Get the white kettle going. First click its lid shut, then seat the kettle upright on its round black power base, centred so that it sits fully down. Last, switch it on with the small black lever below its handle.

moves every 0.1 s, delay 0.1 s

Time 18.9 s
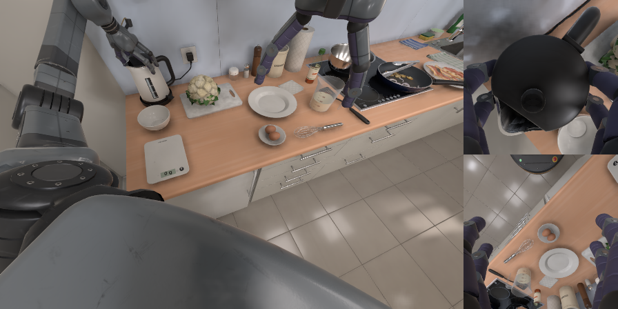C556 R539549329500600500409500542151t522413676i522587676m478587676r478413676e617500256 L394604452510594533595502468109t522564676i522436676m478434677r478566676e392569328

Lt500502500i500495500m500496500r500502500
Lt500510500i500489500m500488500r500510500
Lt500512500i500490500m500490500r500511500
Lt500512499m500495499r500508500
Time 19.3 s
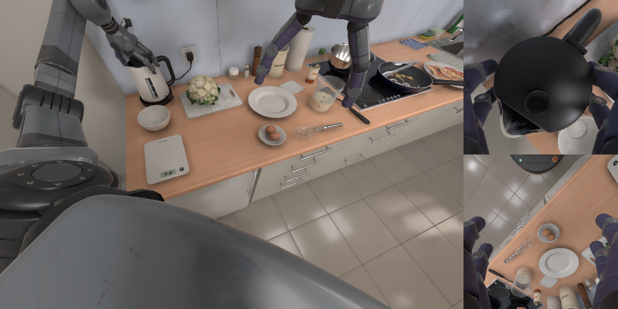C556 R539549329500600500409500542151t522413676i522587676m478587676r478413676e617500255 L394604452511594533595501467125t523572676i522428676m478425677r478574676e392569328

Lt500504499r500502500
Lt500499500r500499500
hold
Lr500499500
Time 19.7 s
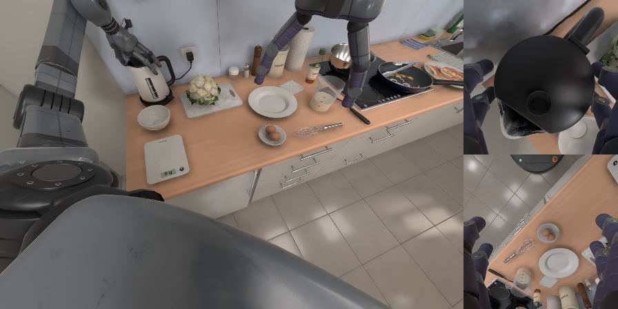C556 R539549329500600500409500542151t522413676i522587676m478587676r478413676e617500255 L394605452511594533595500468135t523578676i522424676m478424676r478578676e392569328

hold
hold
hold
hold
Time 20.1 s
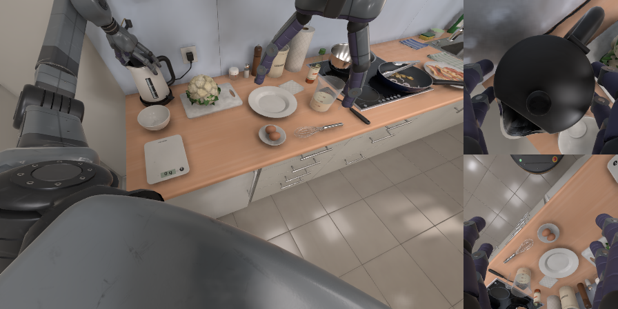C556 R539549329500600500409500542151t522413676i522587676m478587676r478413676e617500255 L394605452511594533595500468134t523577676i522424676m478423676r478577676e393569328

L500501500
L500501501
hold
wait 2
L503497498499500502500t500497501i500502501m500503501r500496501
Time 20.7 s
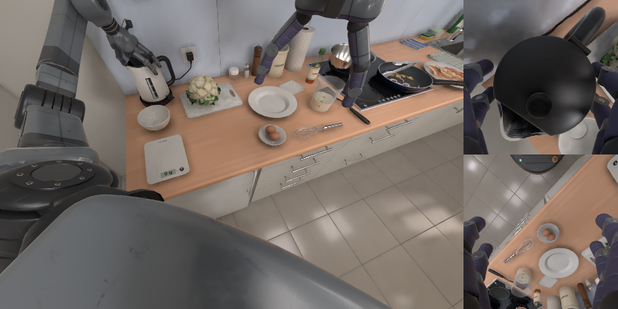C556 R539549329500600500409500542151t522413676i522587676m478587676r478413676e617500255 L394605452511594533595500468134t523577676i522424676m478423676r478577676e393569328

L505495497499500503500t500490501i500514502m500515502r500485502
L504496498499500503500t500493500i500506500m500507500r500493500
L501499499t500491499i500508499m500509499r500491499
Lt500494499i500506498m500495498r500492498
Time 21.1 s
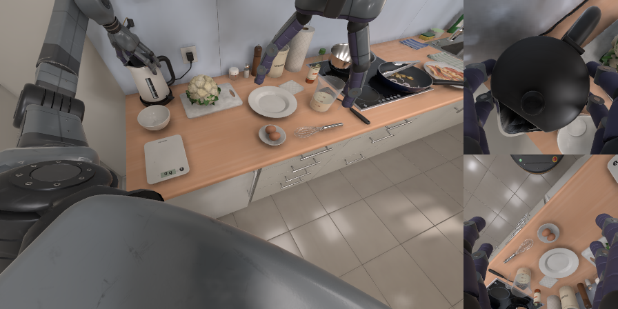C556 R539549329500600500409500542151t522413676i522587676m478587676r478413676e617500255 L395604452507595532595503468118t523570677i522432678m478433677r478567677e393568328

Lt500494499i500509499m500495499r500490499
Lt500494500i500498500r500503500
Lt500499501i500504501m500505501r500495501
Lt500492501i500521500m500523501r500478500
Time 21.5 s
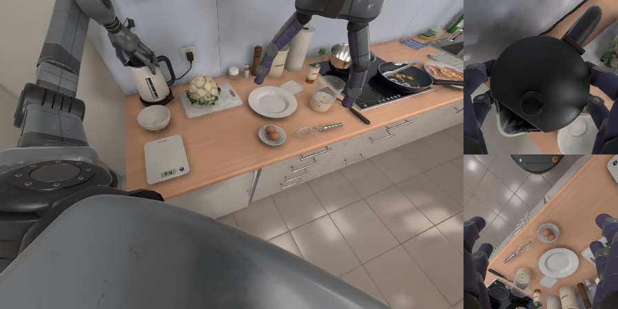C556 R539549329500600500409500542151t522413676i522587676m478587676r478413676e617500255 L395605452507595531595503468109t522563676i522435676m478428676r478565675e393568328

Lt500481500i500538497m500539499r500462497
Lt500474499i500545495m500543497r500455495
L500498499m500541497
L501490498m500540497
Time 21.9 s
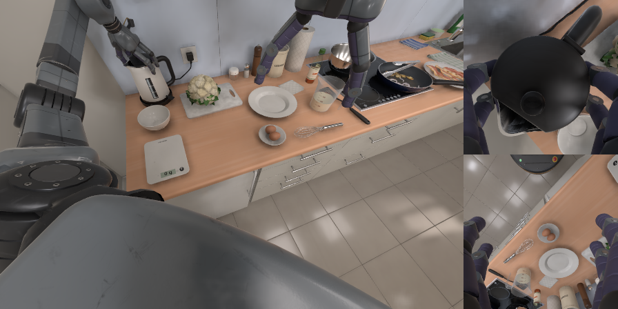C556 R539549329500600500409500542151t522413676i522587676m478587676r478413676e617500255 L395604452507595531595503468105t523562676i522437676m478435676r478564676e393568328

L501482497500501499500t499475498
L502480492499501498500
L503483487499500497500r500455495
L503488489
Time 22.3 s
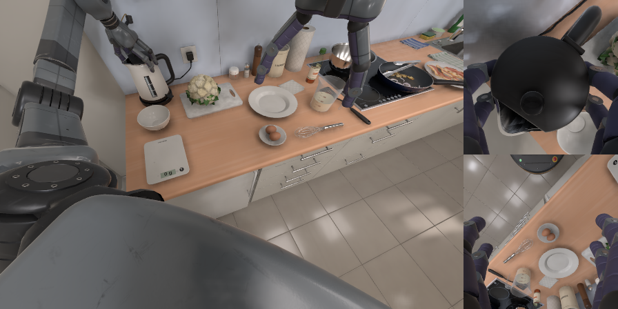C556 R539549328500600499409501542151t522413676i522587676m478587676r478413676e617500254 L395601450508595530594502467105t522561676i522437676m478435676r478564676e393567327

L502491495500500499500
L501489498
hold
hold
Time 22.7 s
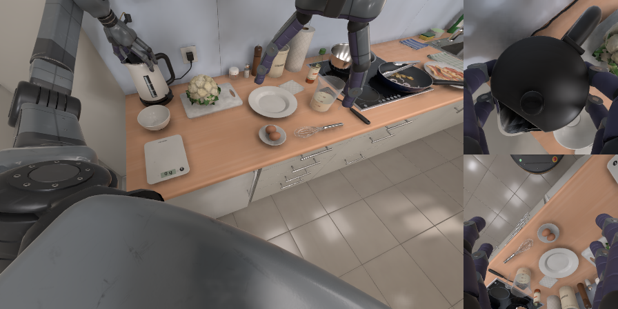C556 R539549328500600500409500542151t522413676i522587676m478587676r478413676e617500255 L396599448510595528594500467105t522561676i522437676m478435676r478564676e392567327

L498500501500500497500
L495505505499500496500
L497505506499500497500
L499503504499500498500
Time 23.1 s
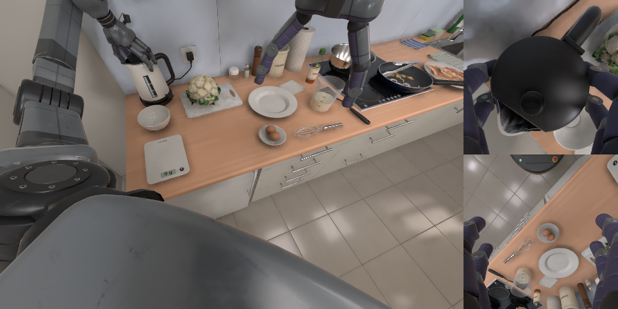C556 R539549328500600500409500542151t522413676i522587676m478587676r478413676e617500255 L395601450513595527594497467105t522561676i522437676m478435676r478563676e395566330

L500499503
L499496503501499500500
L498495501502500501500
L499496500503500501500
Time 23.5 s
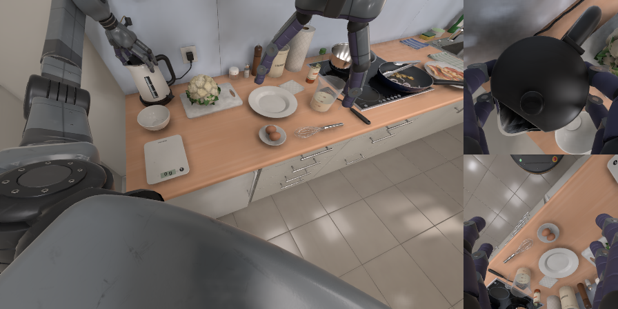C556 R539549328500600499409500542151t522413676i522587676m478587676r478413676e617500255 L394604452514596526594495467105t522561676i522437676m478435676r478563676e398565332

L500498498504500502500
L502500496
L501500496502500501500
hold
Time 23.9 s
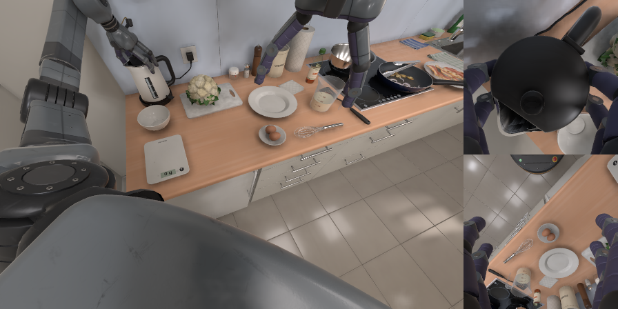C556 R539549328500600499409500542151t522413676i522587676m478587676r478413676e617500255 L394605452511595529594499467105t522561676i522437676m478435676r478564676e395567330

hold
hold
hold
hold
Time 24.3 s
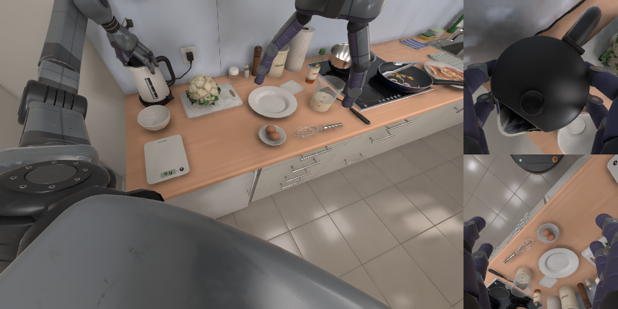C556 R539549329500600500409500542151t522413676i522587676m478587676r478413676e617500255 L394605452511595529594500467105t522561676i522437676m478435676r478564676e395567330

hold
L500502500t500488500i500522500m500521501r500477500
Lt499500500i500500501m500500501r500500501
Lt500501500i500499500m500499500r500501500
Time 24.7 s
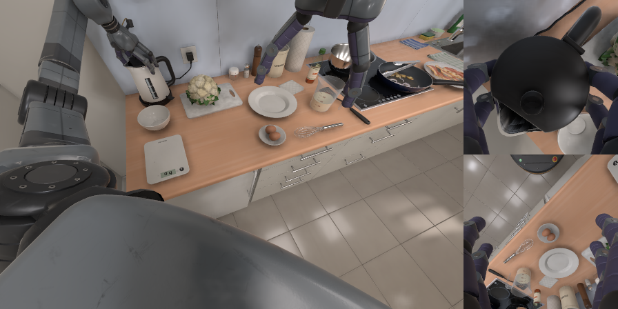C556 R539549329500600500409500542151t522413676i522587676m478587676r478413676e617500255 L394605452511595529594500467105t522562676i522437676m478435676r478564676e395568330

Lt500503500i500498500m500498500r500503500
Lt500503500i500497500m500497500r500503500
Lt500509500i500493500m500493500r500507500
Lt500513500i500489500m500489500r500511500
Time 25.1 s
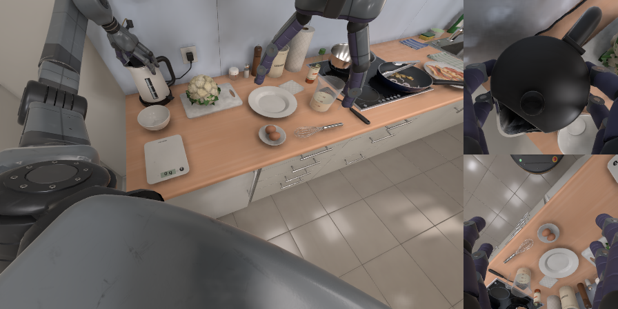C556 R539549329500600500409500542151t522413676i522587676m478587676r478413676e617500255 L394605452511595530594499467112t522565676i522434676m478432676r478567676e394568330

Lt500510500m500493500r500508500
Lm500497499
hold
hold
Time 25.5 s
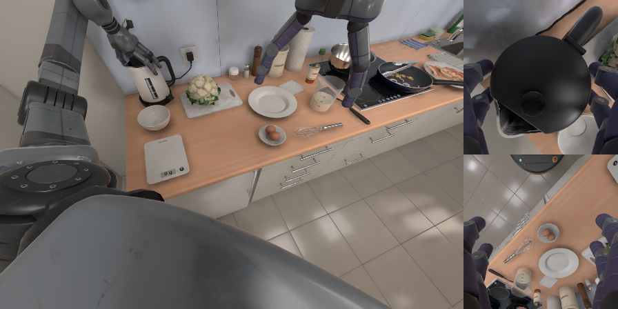C556 R539549329500600500409500542151t522413676i522587676m478587676r478413676e617500255 L394606452511595530594499467134t522577676i522423677m478423676r478577676e394568330

hold
hold
hold
L498482492e495499495
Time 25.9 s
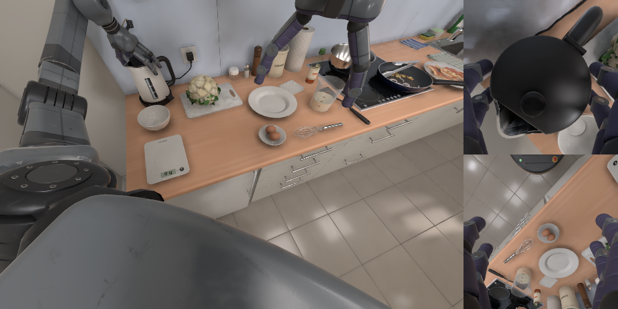C556 R539549329500600500409500542151t522413676i522587676m478587676r478413676e617500255 L394606452511595530594499467135t522577676i522423677m478423676r478577676e394568330

L497465485t500504499i500495499m500496500r500505499e490495491
L500459481t500510499i500489499m500490500r500511499
L506463480501502499500t500508500r500510500
L514473482503508497500t500506500
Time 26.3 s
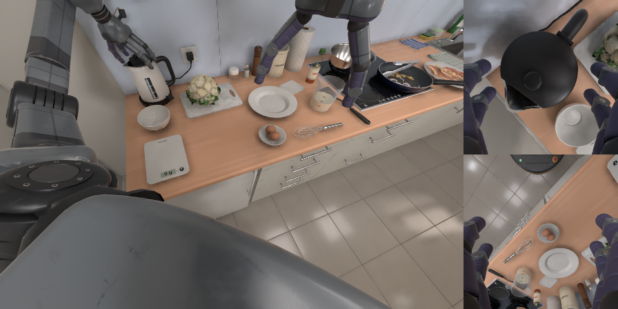C556 R539549329500600499409500542151t522413676i522587676m478587676r478413676e617500255 L394594447511595530594500467145t522582676i522418676m478418676r478582676e391566327

L521483485505513496500
L527489487506515495500
L531491486506516494500e488503484
L532491485506516494500e490505485
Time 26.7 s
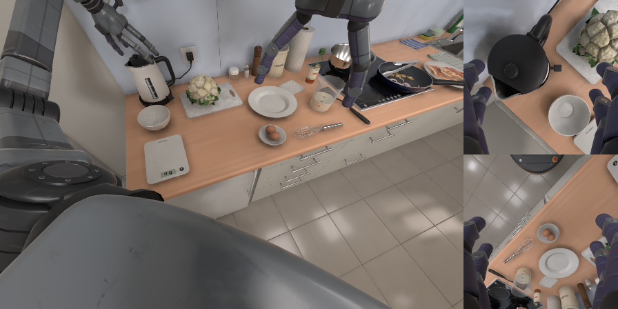C556 R539549329500600499409500542151t522413676i522587676m478587676r478413676e617500255 L402584440520592535588499452151t522588676i522412675m478413676r478588676e384564319

L532492485507516494500
L530496487507516494500
L528501488506516494500
L527510489505515494500
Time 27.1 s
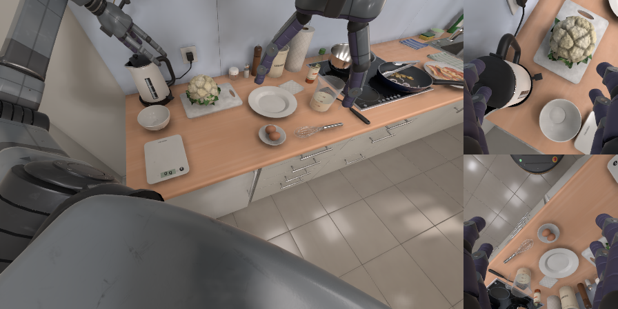C556 R539549329500600500409500542151t522413676i522587676m478587676r478413676e617500256 L417581434536586537574499432151t522588676i522412675m478413676r478588676e379567313

L526519490505512495500
L523531491504508497500
L519543491502505498500e507535489
L515549493501504498500
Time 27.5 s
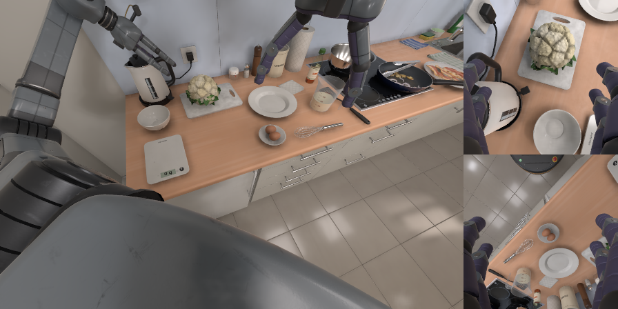C556 R539549329500600500409500542151t522413676i522587676m478587676r478413676e617500255 L428589429548580536560500420151t522588676i522412675m478413676r478588676e381578310

L511550495501503499500
L507546495
L505541495500501500500
L504536494
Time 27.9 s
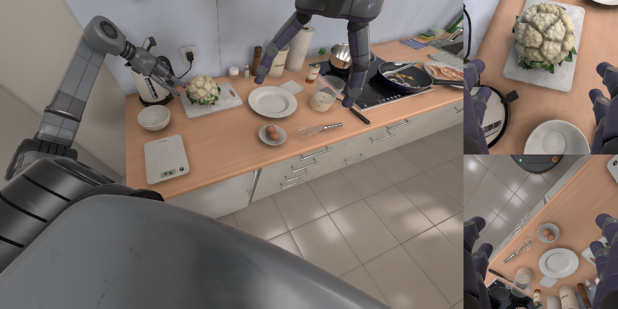C556 R539549329500600500409500542151t522413676i522587676m478587676r478413676e617500255 L433611427550579535557500418151t522588676i522412675m478413676r478588676e383590304

L503534494e505517490
L502534495
L501532496
L500519497
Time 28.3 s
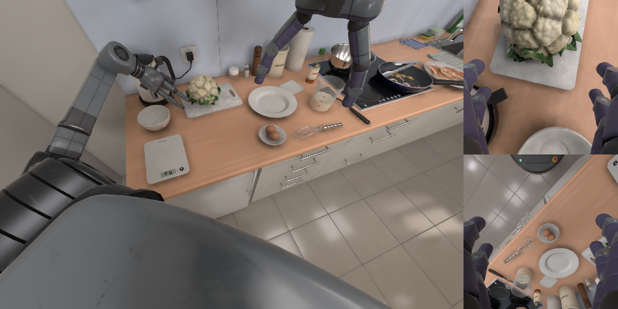C556 R539548329500600500409500542151t522413676i522587676m478587676r478413676e617500255 L435626424551579535556500417151t522588676i522412675m478413676r478588676e385597300

hold
hold
hold
L500505501
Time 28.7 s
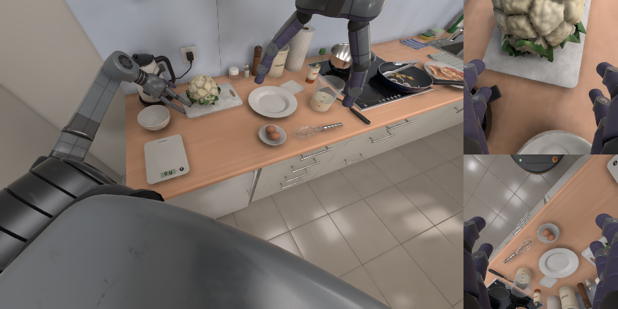C556 R539548329500600500409500542151t522413676i522587676m478587676r478413676e617500255 L435631424551579535556500417151t522588676i522412675m478413676r478588676e385599298

L500510501
L500511501
L500510500
L500509500
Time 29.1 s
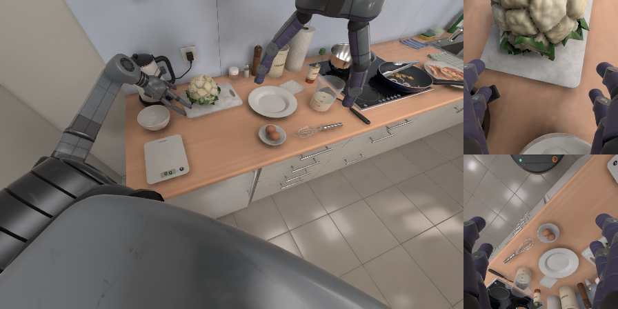C556 R539548329500600500409500542151t522413676i522587676m478587676r478413676e617500255 L435634424551579534556500417151t522588676i522412675m478413676r478588676e386600298

L500509499
L500509499
hold
Lm500501501
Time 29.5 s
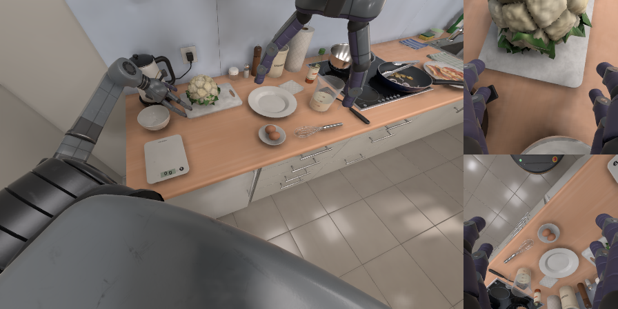C556 R539548329500600500409500542151t522413676i522587676m478587676r478413676e617500256 L435637424550579536556502417151t522588676i522412675m478411675r478588676e386601298

hold
L501498499
L504486493
L508471488e495497495
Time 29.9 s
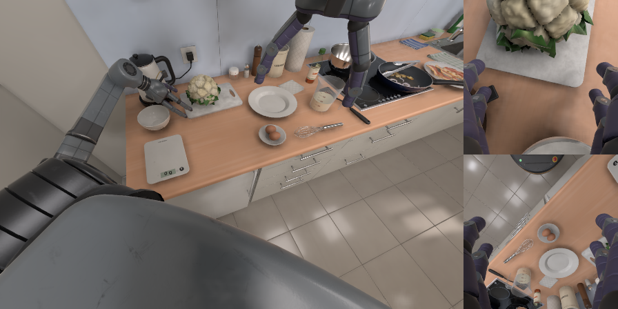C556 R539548329500600500409500542151t522413676i522587676m478587676r478413676e617500256 L435637424550579535556501417151t522588676i522412675m478412676r478588676e386601297

L511464484
L512464482
L514465480
L517467478
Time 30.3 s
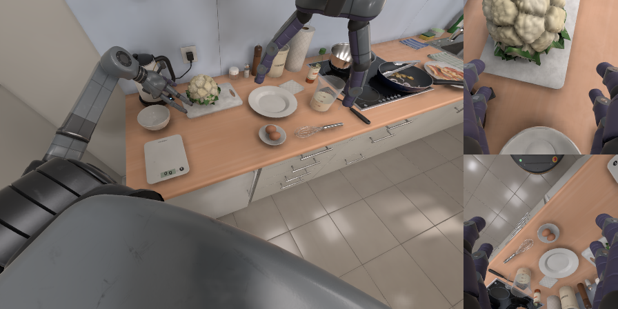C556 R539548329500600500409500542151t522413676i522587676m478587676r478413676e617500255 L439623417550579535556501417151t522588676i522412675m478412676r478588676e383598294

L521469475
L524471472
L525472470
L524475471
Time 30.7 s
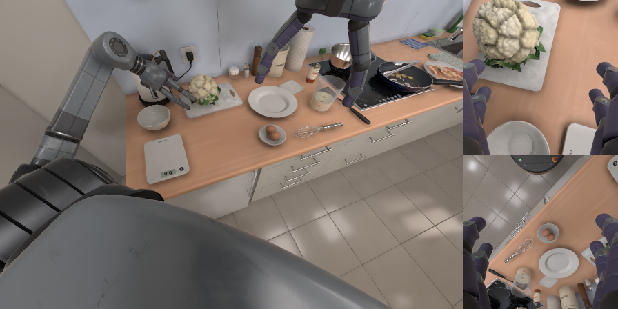C556 R539548329500600499409500542151t522413676i522587676m478587676r478413676e617500255 L448609406550579535556501417151t522588676i522412675m478412676r478588676e381597291

L515485482e502503497
L505496494
hold
hold
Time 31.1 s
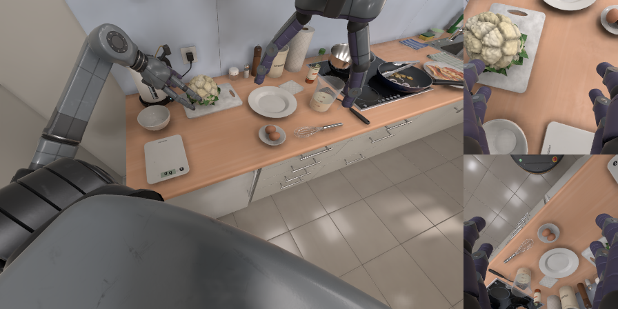C556 R539549329500600500409500542151t522413676i522587676m478587676r478413676e617500256 L454603398550579535556501417151t522588676i522412675m478412676r478588676e381599290

L500500500
hold
L501499499
hold
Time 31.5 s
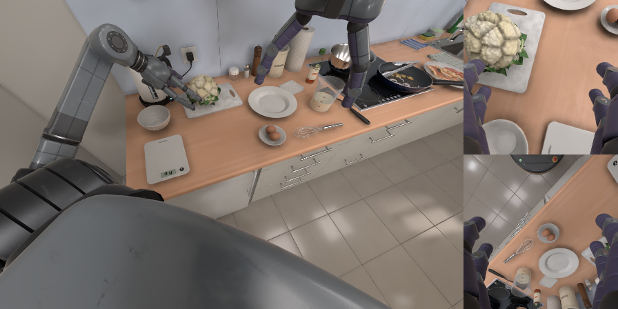C556 R539549329500600500409500542151t522413676i522587676m478587676r478413676e617500255 L454603398551579535556500417151t522588676i522412675m478412676r478588676e381598289

hold
hold
hold
hold
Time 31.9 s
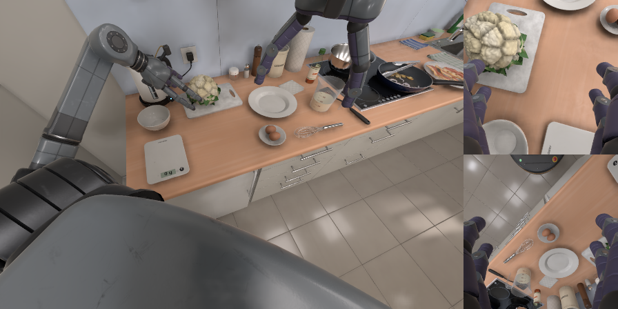C556 R539549329500600500409500542151t522413676i522587676m478587676r478413676e617500255 L455603398551579535556500417151t522588676i522412675m478412676r478588676e381598289

hold
hold
hold
hold
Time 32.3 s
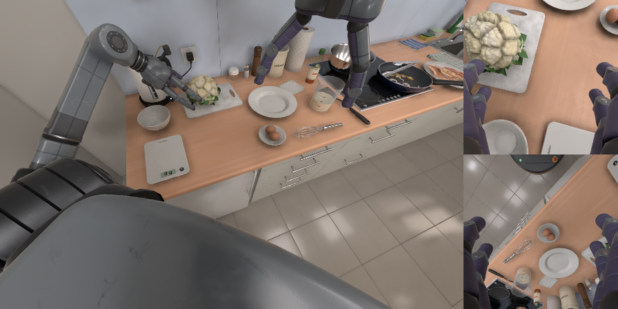C556 R539549329500600500409500542151t522413676i522587676m478587676r478413676e617500255 L455603398551579535556500417151t522588676i522412675m478412676r478588676e381598289

hold
hold
hold
hold
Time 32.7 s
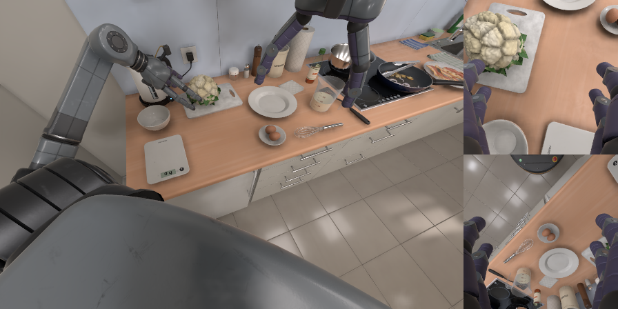C556 R539549329500600500409500542151t522413676i522587676m478587676r478413676e617500255 L455603398551579535556500417151t522588676i522412675m478412676r478588676e381598289

done
